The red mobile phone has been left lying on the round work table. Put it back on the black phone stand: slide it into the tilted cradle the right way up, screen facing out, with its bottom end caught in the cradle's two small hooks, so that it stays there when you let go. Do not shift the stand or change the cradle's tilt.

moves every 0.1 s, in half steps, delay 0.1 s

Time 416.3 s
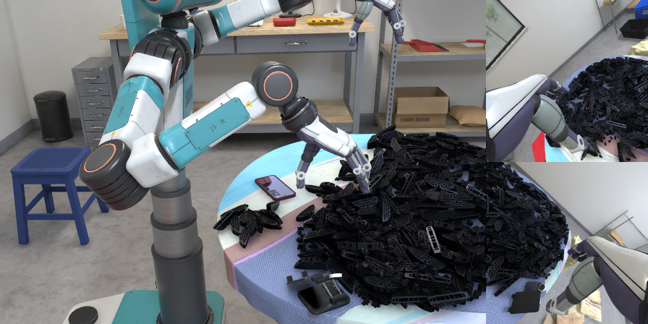C524 R535599449500600500600500494093t515490622i521603619m504605623r487605619l472601598e438587440 L577552544500600500400500506093t515510622i521397619m504395623r487394619l472398598e533529623

hold
R498494501 L498494501
R498482501e505496504 L497482499e505508492
R498468501e506484506 L497466499e506506487
R500456500e505470504 L498456501e503494486
R500448500e507462503 L498448501e499486484
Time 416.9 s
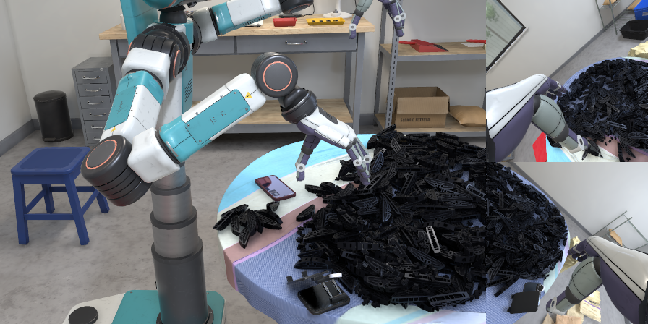C524 R534594449500600500600500494093t515490622i521603619m504605623r487605619l472601598e439586441 L576547544500600500400500506093t515510622i521397619m504395623r487394619l472398598e534530621

R500444500e506458501 L498446501e499480484
R498450501e503458501 L500452500e497476488
R498458501e499462503 L500458500e496476490
R500460500e499462503 L500458500e497476492
R500456500e501460502 L500456500e498476489
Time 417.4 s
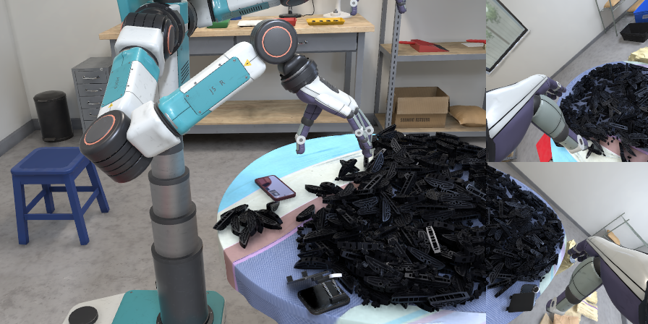C524 R534581449500600500600500494093t515490622i521603619m504605623r487605619l472601598e440574441 L576534544500600500400500506093t515510622i521397619m504395623r487394619l472398598e533524618

R500456500e501460502 L500458500e498476489
R500458500e501462502 L500460500e497480488
R500462500e500466504 L500464500e499486487
R500476500e499476506 L500476500e500494488
Re499490506 Le501506490
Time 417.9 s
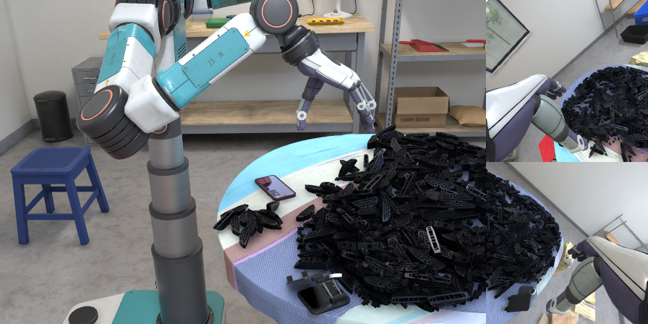C524 R535570449500600500600500494093t515490622i521603619m504605623r487605619l472601598e441564442 L576523544500600500400500506093t515510622i521397619m504395623r487394619l472398598e533518614

hold
hold
R498496501
hold
hold
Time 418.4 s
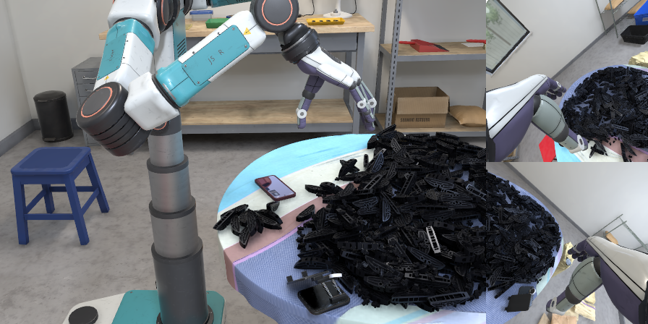C524 R535569449500600500600500494093t515490622i521603619m504605623r487605619l472601598e440563442 L577522544500600500400500506093t515510622i521397619m504395623r487394619l472398598e533519613

Rr500499500
Ri501500500m501500500r500482503l500494503
Ri502500500m502500500r501452496l501474507
Ri502500500r502438475l507445495
Rr503450462l509442475
Rr503474464l507461467
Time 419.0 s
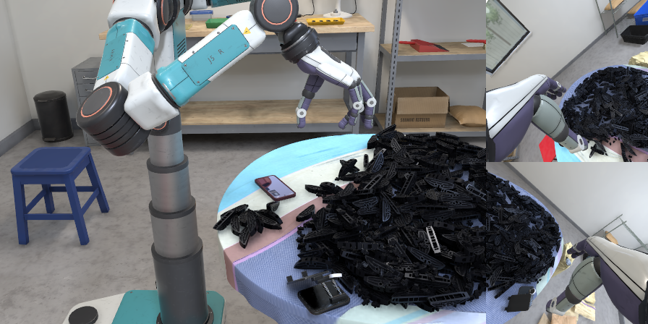C524 R535569449500600500600500494093t515490622i523603619m506605623r489547607l476559602e441562442 L577522544500600500400500506093t515510622i521397619m504395623r487394619l472398598e533519613

Rr501492484l503486478
Rr501498496l503496490
R499500503r500499497l501499496
R498510515r500499495l501499497
R494520532500498500500r500499496
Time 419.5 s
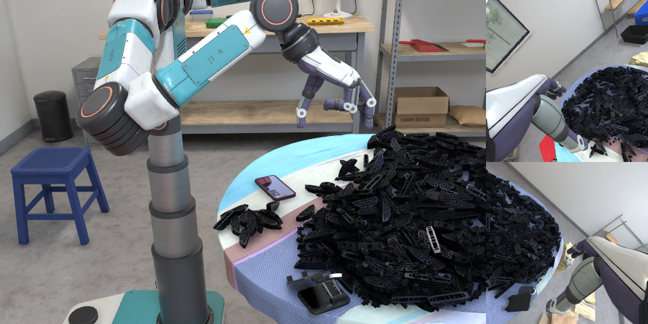C524 R535569449500600500600500494093t515490622i523603619m506605623r491532581l481533572e441562442 L577522544500600500400500506093t515510622i521397619m504395623r487394619l472398598e533519613

R490528549500496500500
R487534562500494500500
R485542578500492500500
R484548588500492500500 L500498500
R483550589502490499500
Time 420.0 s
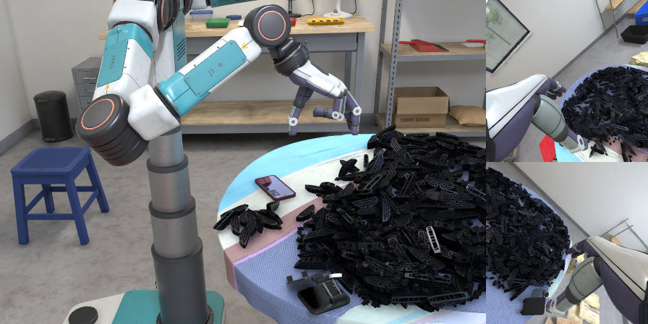C524 R532579466500600499600500499093t515490622i523603619m506605623r491531579l482532571e438569445 L576522544500600500400500506093t515510622i521397619m504395623r487394619l472398598e533519613

R481550590502490499500
R482550592500490500500 L497498499
R483552593501488502500
R486552594501486502500 L499500503
R485550592500488500500 L499500503
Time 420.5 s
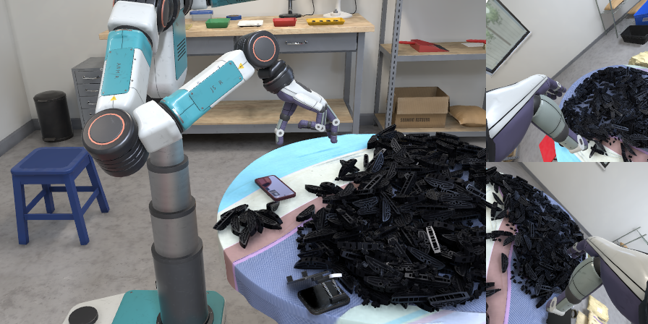C524 R528592489500600500600500508093t515490622i523603619m506605623r491531579l482532571e437577451 L577522544500600500400500506093t515510622i521397619m504395623r487394619l472398598e533519613

R483550593502488499500
R483550593502488499500
R482550592500486500500
R482550592500486500500
R483550593502488499500
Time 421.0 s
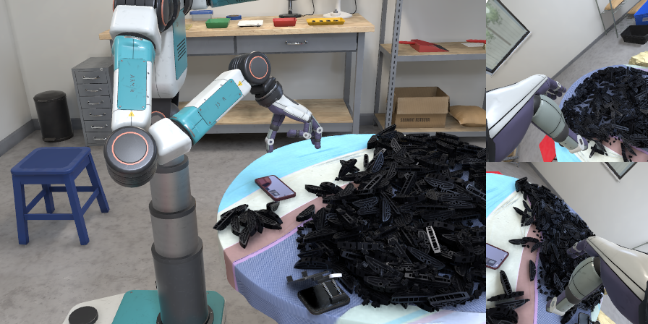C524 R523608517500600499598501521093t515490622i523603619m506605623r491531579l482532571e440588460 L577522545500600500400500506093t515510622i521397619m504395623r487394619l472398598e533519613

R483552593502488499500
R482552592500488500500
R484552591500488500500
R485556588500490500500
R484562583502490499500
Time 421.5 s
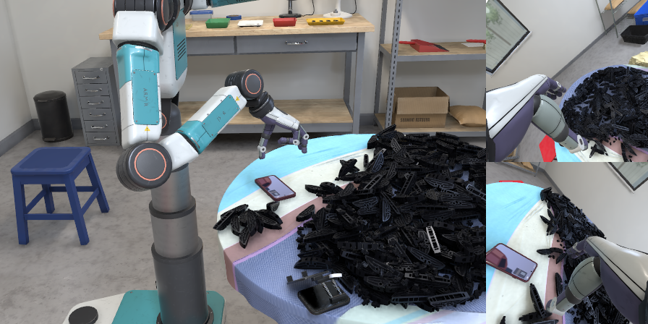C524 R519622542500600500595500532093t515490622i523603619m506605623r491531579l482532571e442600476 L577522545500600500400500506093t515510622i521397619m504395623r487394619l472398598e533519613

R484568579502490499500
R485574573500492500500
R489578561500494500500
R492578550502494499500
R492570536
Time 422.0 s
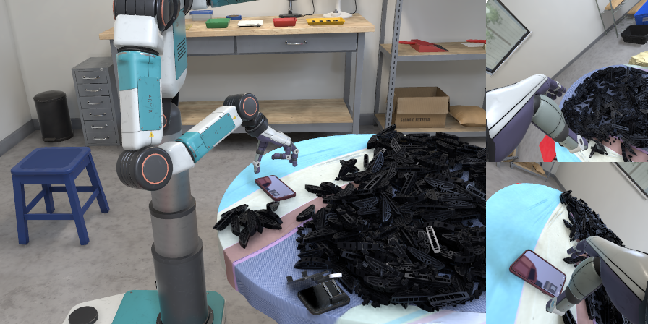C524 R515643562500600500592500539093t515490622i523603619m506605623r491531579l482532571e438607490 L577522545500600500400500506093t515510622i521397619m504395623r487394619l472398598e533519613

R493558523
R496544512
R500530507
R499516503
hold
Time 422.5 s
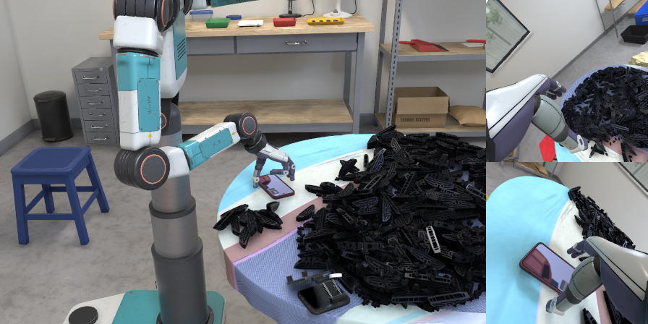C524 R514656567500600500592500540093t515490622i523603619m506605623r491531579l482532571e436609495 L577522545500600500400500506093t515510622i521397619m504395623r487394619l472398598e533519613

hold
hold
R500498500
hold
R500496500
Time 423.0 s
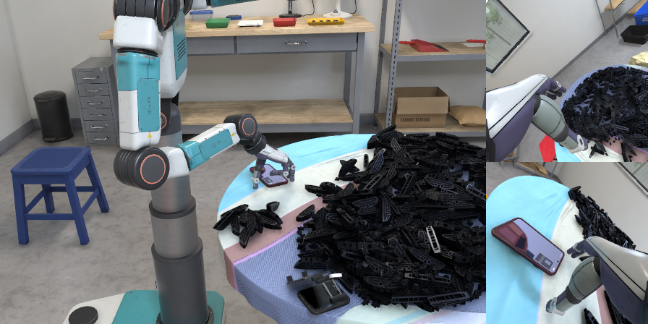C524 R514656567500600500592499540093t515490622i523603619m506605623r491531579l482532571e436609496 L577522545500600500400500506093t515510622i521397619m504395623r487394619l472398598e533519613

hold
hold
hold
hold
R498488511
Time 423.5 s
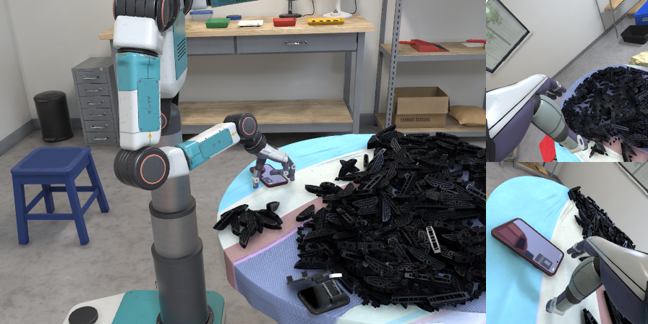C524 R514655567500600500592499540093t515490622i523603619m506605623r491531579l482532571e436609496 L577522545500600500400500506093t515510622i521397619m504395623r487394619l472398598e533519613

R497476521
R496468535498502501500
R494468546
R491484560
R490502563
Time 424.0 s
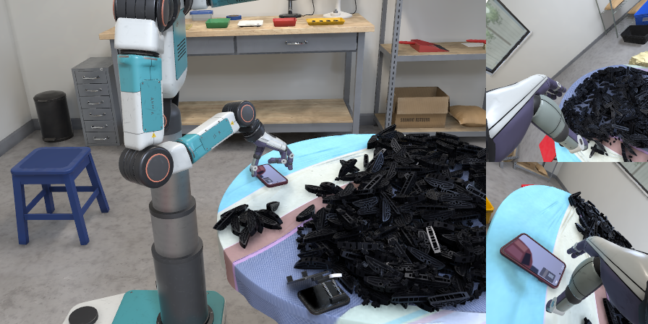C524 R513650574500600500592500539093t515490622i523603619m506605623r491531579l482532571e437611502 L577522545500600500400500506093t515510622i521397619m504395623r487394619l472398598e533519613

R489518554
R492526540500502500500 L497498499
R497526528
R500518519
R499508510
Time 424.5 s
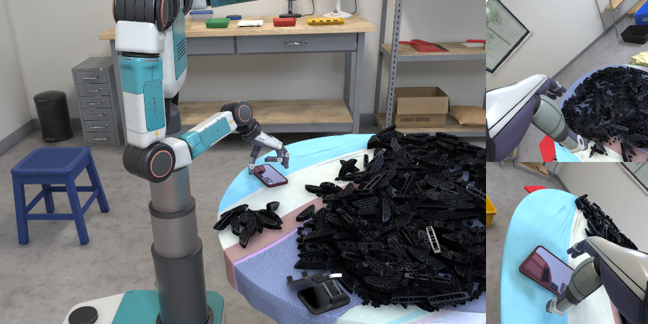C524 R511655587500600499592501538093t515490622i523603619m506605623r491531579l482532571e436612514 L577522544500600500400500506093t515510622i521397619m504395623r487394619l472398598e533519613

hold
R499500498
hold
hold
hold
hold
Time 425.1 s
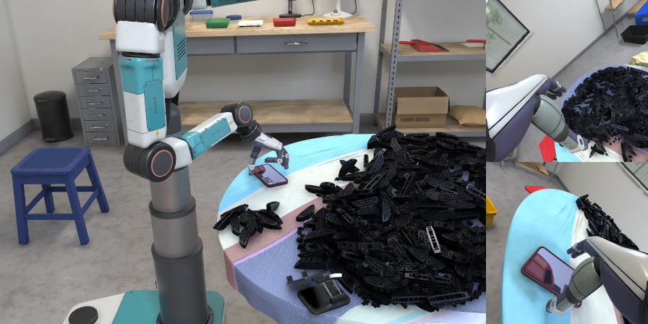C524 R511655588500600500592500538093t515490622i523603619m506605623r491531579l482532571e436613515 L577522544500600500400500506093t515510622i521397619m504395623r487394619l472398598e533519613

R499500498
hold
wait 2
R498508501t500504500i500497501m500497500
R498516501503498501500t500505500i500496501m500495500
R498518501t500505500
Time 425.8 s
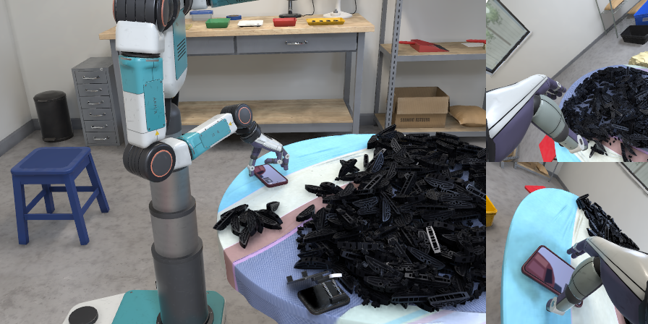C524 R511657588500600500592500538093t515492622i523602620m506603623r491531579l482532571e436612514 L576522544500600500400500506093t515510622i521397619m504395623r487394619l472398598e533519613

R500516500t500505500m500495500
R500512500t500505500i500499501m500495500
R500508500t500505500i500496502m500495500
Rt500505500i501500500m501495500e504502495
Ri500499500m501495500
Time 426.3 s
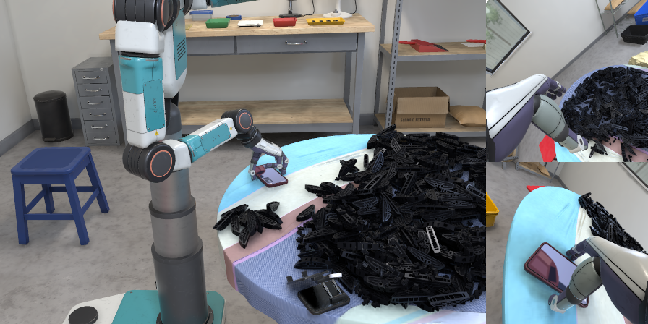C524 R511660588499600501592500539085t515498622i523598621m506597623r491531579l482532571e436612514 L576522544500600500400500506093t515510622i521397619m504395623r487394619l472398598e533519613

Rt500505500i500496501m500495500
Rt500505500i500497501m500495500
Rt500505500m500495500
Ri500497500m500495500
Rt500505500i500496501m500495500
Rm500499500
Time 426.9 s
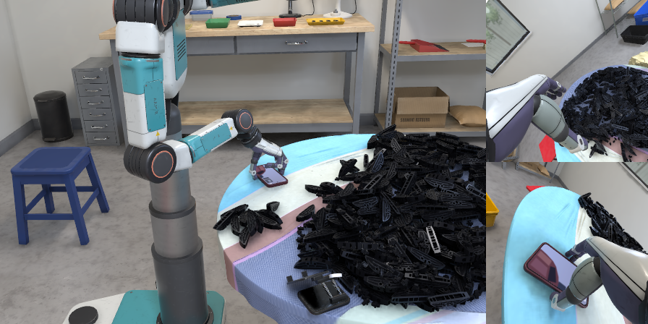C524 R511660588499600501592500539075t515502622i524594622m506590623r491531579l482532571e437613513 L576522544500600500400500506093t515510622i521397619m504395623r487394619l472398598e533519613

Rt500504500i500495501
Rt500499500i500493500
hold
Rt500506500i500498500m500496500r500500499l501500500
Rt500517500i499495501m500492500r500499496l501500497
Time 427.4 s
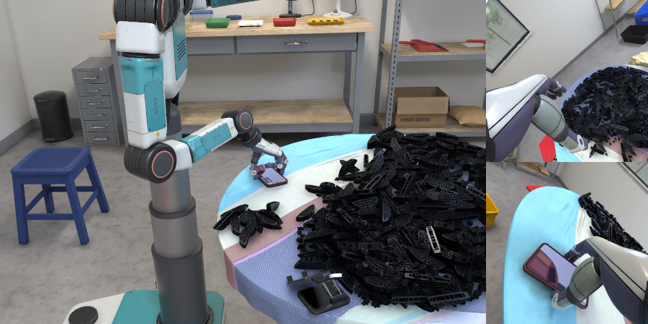C524 R511660588499600501592500539070t515503622i524588622m506589623r491531579l482532571e437613513 L576522544500600500400500506093t515510622i521397619m504395623r487394619l472398598e533519613

Rt501527498i499490502m500487499l502499496
Rt501528497i499488501r500499496l502499496
R497496499t502529496i499486500m499486498r500499496l502499496 L498498501
R498484501t502528496r500499496l501499496
R500466500r500499496l501499496
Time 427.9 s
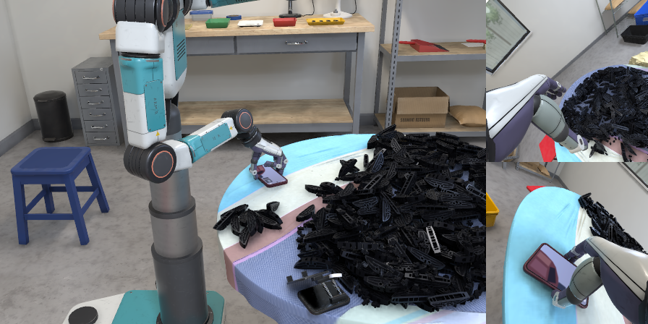C524 R511659588499600501592501539067t515506622i523588623m506588623r491530575l483531565e437613513 L576522545500600500400500506093t515510622i521397619m504395623r487394619l472398598e533519613

R499452498r500499496l501499496
R499438491499500498500r500499496
R503428482r500499496l500500498
R504424462496500498500m500485498r500499496e516498476
R504424443492500495500e527494457
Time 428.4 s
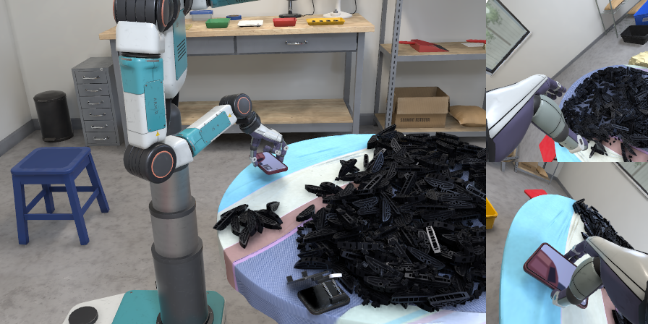C524 R511648586500600500592500539066t515506622i523588623m506588623r492529570l484530560e437613513 L577522544500600500400500506093t515510622i521397619m504395623r487394619l472398598e533519613

R505434426490500495500r500500496l500501499e522492446
R507444413488500496500e513488442
R508452408486500497500
R508456405485500495500
R509462402484500494500r500501497l501500500
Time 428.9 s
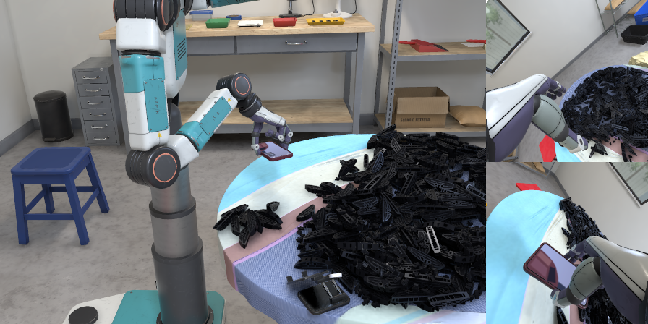C524 R513630567504600492592499539066t515506622i523588623m506588623r492528566l483531557e441610498 L577522545500600500400500506093t515510622i521397619m504395623r487394619l472398598e533519613

R511468401484500494500
R510476399484500494500
R509480398484500494500
R509484398484500493500
R507488399483500492500e483442416 L497498499
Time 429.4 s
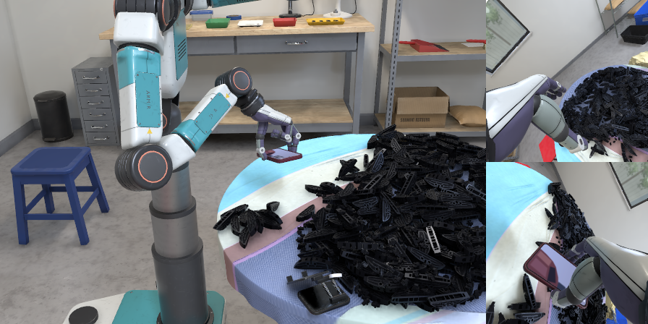C524 R516621536510597477592500539066t515506622i523588623m506588623r492529565l483531556e440601477 L577522545500600500400500506093t515510622i521397619m504395623r487394619l472398598e533519613

R508494398481500493500e478434417
R511498398482500495500e475430423
R511498398483502492500e474424429
R508500398483502492500e474418433
R509500395484500494500e476414440
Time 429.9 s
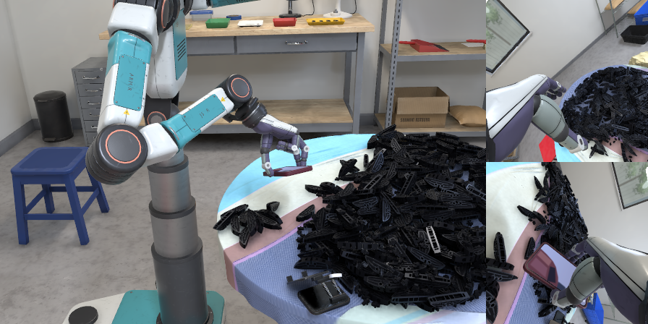C524 R519619508517591462592500539066t515506622i523588623m506588623r492529565l483531556e433583456 L577522544500600500400500506093t515510622i521397619m504395623r487394619l472398598e533519613

R509500395484500494500e477412446
R507502396484500494500e484408453 L497498499
R507504396484500494500
R508506396484500494500
R509510398487500494500
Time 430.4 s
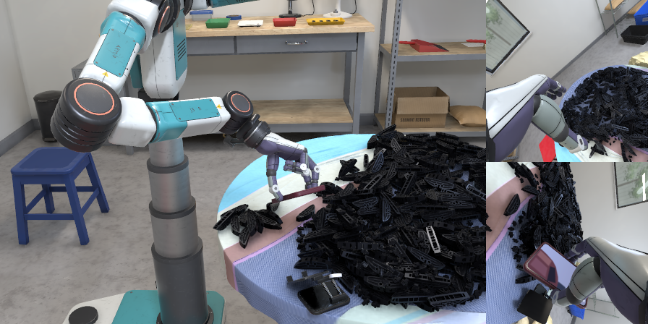C524 R522620481522584450592500539066t516506622i523588623m506588623r492529565l483531556e428558441 L577522544500600500400500506093t515510622i521397619m504395623r487394619l472398598e533519613

R508514405488502496500
R508518412490502495500t500527496
R506520423491500496500
R503520434494500499500
R504516450
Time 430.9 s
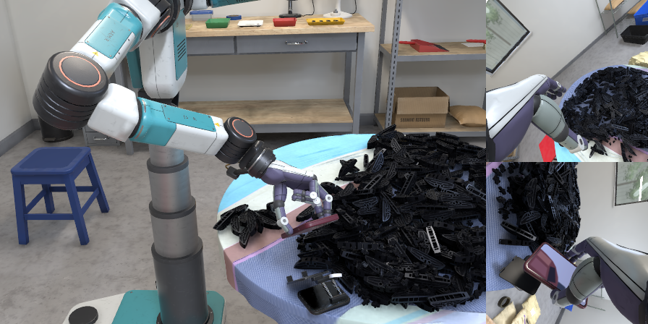C524 R524625452526576441592500539066t516506622i523588623m506588623r492529565l483531556e425549439 L576522544500600500400500506093t515510622i521397619m504395623r487394619l472398598e533519613

R504514465497500499500
R502506480
hold
R497498502
R498498501 L502500499
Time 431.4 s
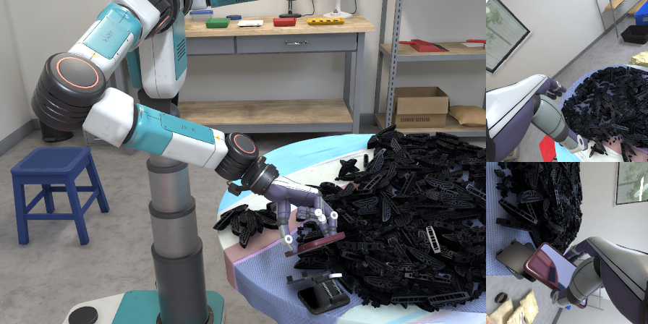C524 R525628444526575440592500539066t516506622i523588623m506588623r492529565l483531556e424549439 L576522545500600500400500506093t515510622i521397619m504395623r487394619l472398598e532519613

hold
R500500500
R502514499
R504530495t499527496
R505540492497500499500
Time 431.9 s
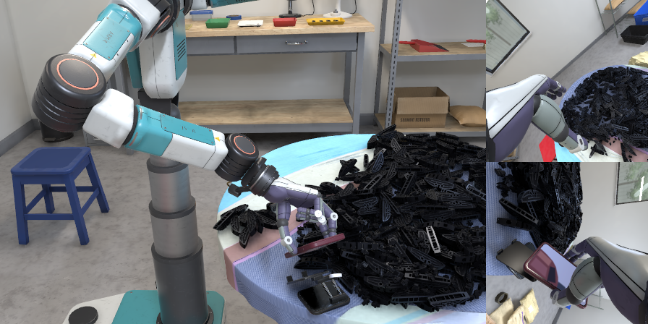C524 R525629444526575439592500539066t516506622i523588623m506588623r492529564l483531556e424550439 L576522544500600500400500506093t515510622i521397619m504395623r487394619l472398598e533519613

R507546496496500498500
R504544502
R498538508
R494530513e499526513
R494522516500500500500
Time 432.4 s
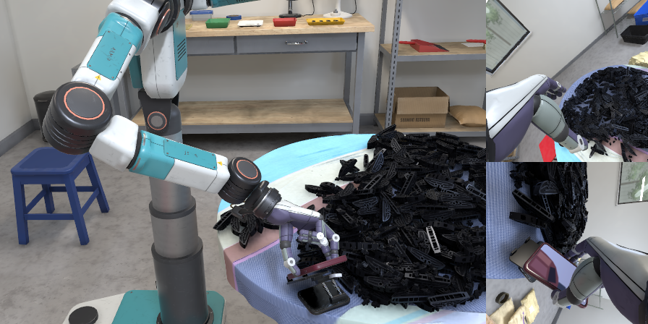C524 R526641443526574438592500539066t514506622i523588623m506588623r492529564l483531556e424563444 L577522544500600500400500506093t515510622i521397619m504395623r487394619l472398598e533519613

R494512513
R496506509
R496504505
hold
hold
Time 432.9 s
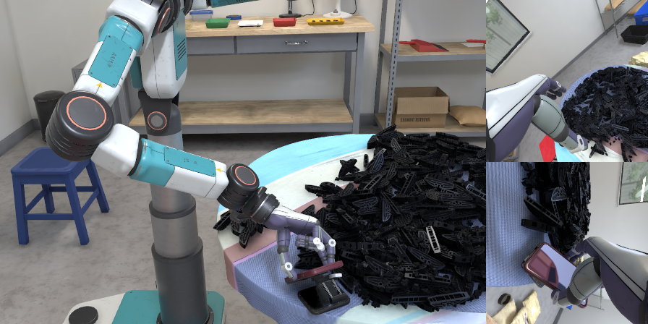C524 R526645446526574438592500539066t514506622i523588623m506588623r492529564l483531556e423567446 L577522544500600500400500506093t515510622i521397619m504395623r487394619l472398598e533519613

R497498499 L497498499
R500498500t501521498i500489501m500489499
R503498501t500507500i500496501m500496500r500500499 L502500503
R503498501t500499500i499500500m500501500r500500501l501500500
Ri499500500r499500500l499500500
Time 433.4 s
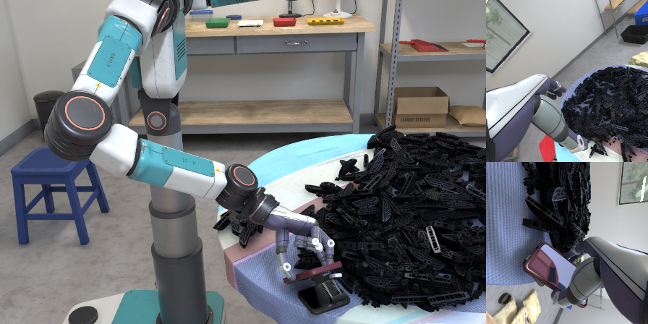C524 R525645446526574438592500539067t514506622i524588623m507588623r492529565l483531556e423566446 L577522544500600500400500506093t515510622i521397619m504395623r487394619l472398598e533519613

R500500500i500501500m500501500r500500499l499500500
Rt499500500i500501500m500501500r500500499l500500501
R497498499t499497500i500503500m500503500l501500500
R494492506t500494500i500507499m500506500r500500503l500500502
R494484513t500492500i500508498m500509500r500499505l500501506
R491472523t501491500i500509498m500510500r499502509l500501510
